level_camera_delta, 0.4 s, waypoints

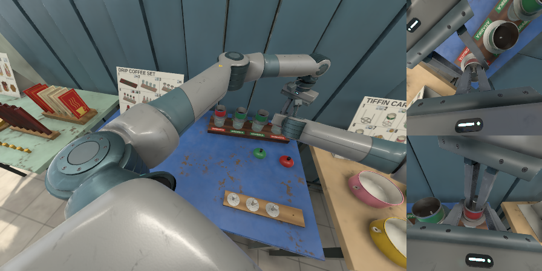R 421 475 535, 38 50 78, 90 0 -44, 58. L 418 471 532, 0 100 0, -60 0 80, 17. Base. Head 44 49. Camera 598, 0 75 66, 100 0 0

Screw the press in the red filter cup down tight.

R500500500500500500491 L500498500501382500503 B500500500
